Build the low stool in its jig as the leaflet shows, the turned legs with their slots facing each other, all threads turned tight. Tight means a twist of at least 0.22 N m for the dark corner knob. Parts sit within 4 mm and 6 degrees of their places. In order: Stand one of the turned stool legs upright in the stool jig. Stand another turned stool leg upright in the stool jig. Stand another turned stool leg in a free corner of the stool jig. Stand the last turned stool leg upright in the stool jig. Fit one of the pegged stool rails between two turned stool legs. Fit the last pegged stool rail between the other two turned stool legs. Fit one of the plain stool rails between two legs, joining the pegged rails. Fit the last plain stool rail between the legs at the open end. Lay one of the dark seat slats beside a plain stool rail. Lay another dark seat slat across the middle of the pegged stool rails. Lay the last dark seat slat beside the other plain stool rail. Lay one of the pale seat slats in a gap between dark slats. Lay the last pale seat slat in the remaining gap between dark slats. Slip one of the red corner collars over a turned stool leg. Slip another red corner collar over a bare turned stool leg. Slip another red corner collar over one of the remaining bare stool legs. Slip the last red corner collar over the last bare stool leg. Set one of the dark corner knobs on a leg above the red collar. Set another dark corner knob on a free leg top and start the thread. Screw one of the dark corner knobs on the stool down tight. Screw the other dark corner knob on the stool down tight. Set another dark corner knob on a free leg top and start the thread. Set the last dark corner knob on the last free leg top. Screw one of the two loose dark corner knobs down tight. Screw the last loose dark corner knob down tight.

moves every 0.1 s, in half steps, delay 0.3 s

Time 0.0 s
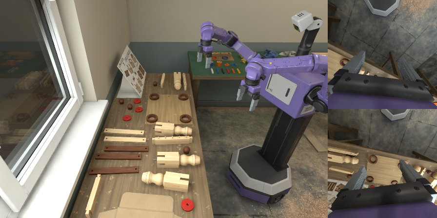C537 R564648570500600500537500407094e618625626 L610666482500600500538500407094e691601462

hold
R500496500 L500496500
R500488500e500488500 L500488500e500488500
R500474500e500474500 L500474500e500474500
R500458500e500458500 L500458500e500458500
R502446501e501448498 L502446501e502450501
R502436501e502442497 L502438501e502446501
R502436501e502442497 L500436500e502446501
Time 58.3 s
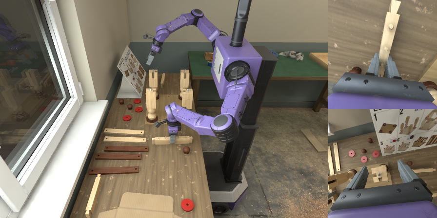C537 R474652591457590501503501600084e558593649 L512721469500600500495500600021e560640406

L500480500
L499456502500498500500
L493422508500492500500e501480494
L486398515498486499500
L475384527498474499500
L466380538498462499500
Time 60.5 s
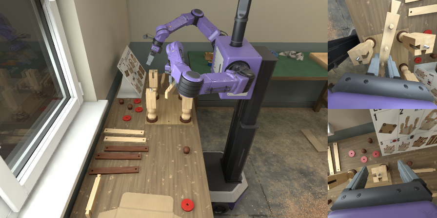C537 R474652591457590501503501600084e558593649 L516658522500600499406500535021e527608437

L574498606503466499500e495464609
L565510593503470499500e498478599
L547526566503478499500
L526534539
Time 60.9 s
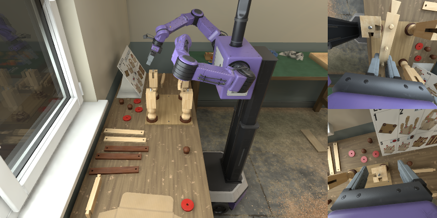C537 R474652591457590501503501600084e558593649 L528656541500600499401500514021e523599455

L510530515
L502518504
L500508500
hold
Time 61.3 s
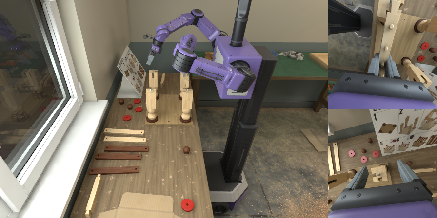C537 R474652591457590501503501600084e558593649 L536660552500600499400500502021e523597469

hold
hold
hold
hold
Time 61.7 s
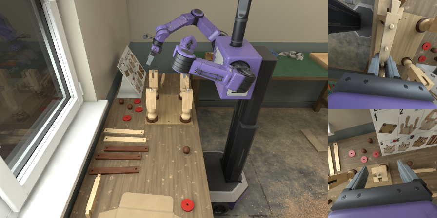C537 R474652591457590501503501600084e558593649 L536662552500600500400500502021e522598470

hold
L503504499500498500500
L504510498497498501500
L504516498
L502516497
L501512498500498500500
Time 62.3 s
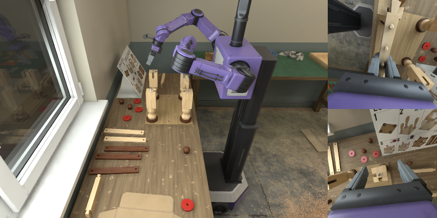C537 R474652591457590501503501600084e558593649 L536662552500600500400500502021e522598470

hold
hold
hold
L500510500
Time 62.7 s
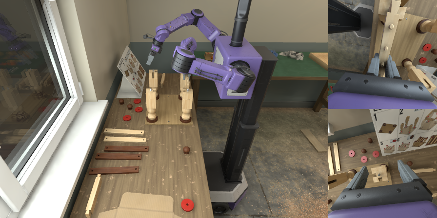C537 R474652591457590501503501600084e558593649 L536664552500600499400500501021e522598470

L500524500e495520501
L500536500
L500540500
L500536500
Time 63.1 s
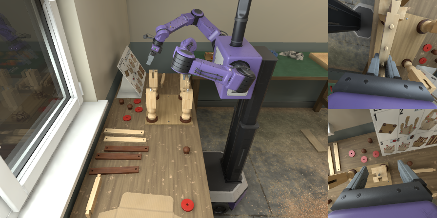C537 R474652591457590501503501600084e558593649 L536666552500600499400500500021e522599470

L501528498
L501518498
hold
hold
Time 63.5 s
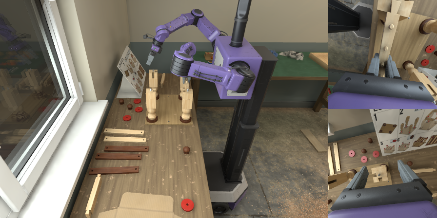C537 R474652591457590501503501600084e558593649 L536672552500600499400500500021e521603471

L500502500
hold
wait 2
L500500500500500500500
hold
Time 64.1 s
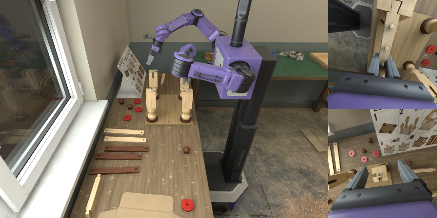C537 R474652591457590501503501600084e558593649 L536673552500600500400500500021e520604471

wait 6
L500500500500500500519
hold
L500502500498500499500
hold
hold
R500498500
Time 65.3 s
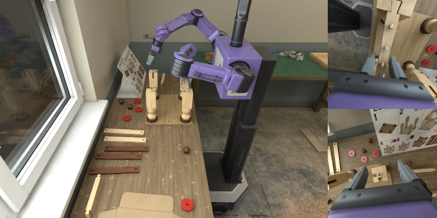C537 R474652591457590501503501600084e558593649 L536673552500600500400500500040e520604471

R503500502498502499500 L501494498
R516510512497508498500 L501478498
R533522527493518496500 L498456496502502501500
R556538550488530493500 L484430488507504497500e506478464
R575548566483540490497 L465418477514510492500e503494429
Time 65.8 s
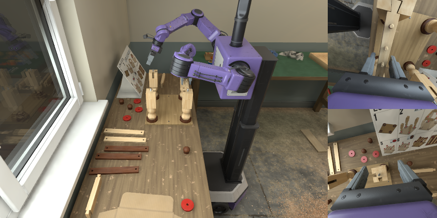C537 R474652591457590501503501600084e558593649 L536674552501600499400501500040e521604471

R587558576482546487500 L440430457527516486500e501532391
R591562578482550484492 L420454440536522480500e505568365
R591566578482554484500 L405472426544526478500
R592568579482556484489 L400482421546528479500
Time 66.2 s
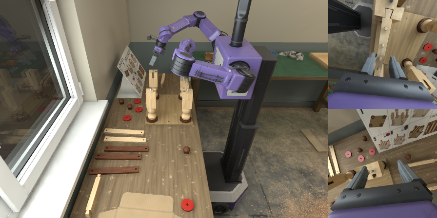C537 R482657598460592501518507598083e565599655 L534664550502600503400502503040e521601466

R592570579482558484500 L400484421547526480500
R594572580483560482487 L402482422546526481500e537578412
R595576579484562481500 L401482424550524483500
R593580575486564480493 L399482423550524486500
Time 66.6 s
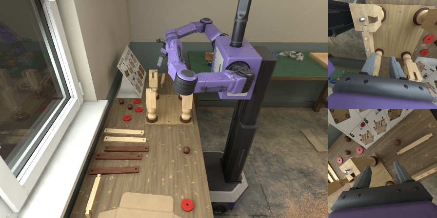C537 R497668612468595501547515587064e581613663 L520657539516596525402511519040e524613443

R594582569489564479500 L399480420552522487500
R596582565489564479497 L400478421552522487500e513540487
R600582563492564479500 L404478423551520489500e503534502
R601584561494564480500 L410480429548518490500e495526516
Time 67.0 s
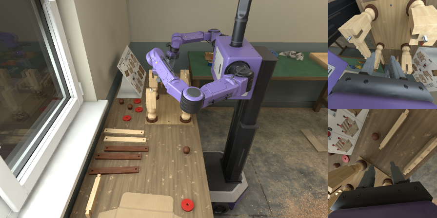C537 R512680625478597500575517563044e599632664 L503654526530583547408513536040e530625430

R599582557495560481500 L426482441539514493500e488516523
R593578551495556481500 L446486458531510495500
R578564540496546484500 L470492477
R560546532498534487500
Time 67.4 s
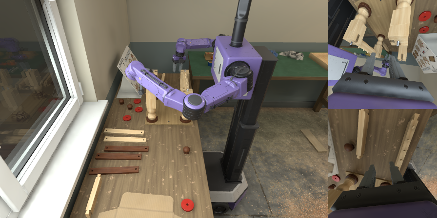C537 R528694636489599500595510531041e615643658 L487650512542563565414506550040e531631429

R536526517
R518512509500508496500
R505504503
hold
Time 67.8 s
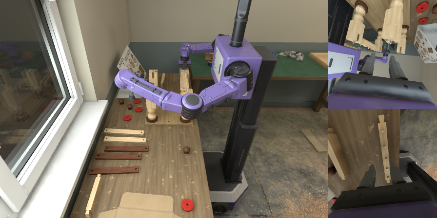C537 R542705643498600499600502503041e626647652 L480648507546553571416500554040e529632432

hold
R500502500 L500500500
R499518502
R499536502
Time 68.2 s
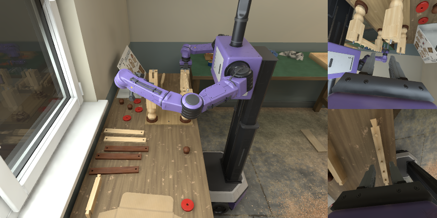C537 R544707645500600500600500499041e627647651 L480648507546553571416500554040e529632432

R499552502502500501500
R499560502
R499558502
R500550500
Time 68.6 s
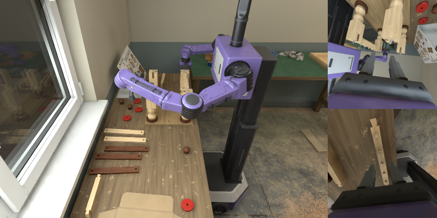C537 R544709645500600499600500499041e627648651 L480648507546553571416500554040e529632432

R500534500
hold
hold
R501500498500500500467
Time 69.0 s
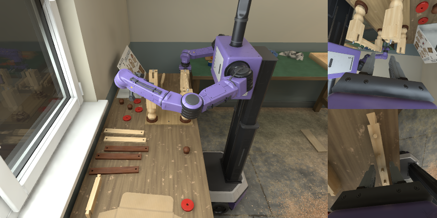C537 R543719645500600500600500499041e626650650 L480648507546553571416500554040e529632432

R501500498
hold
R500500500
hold
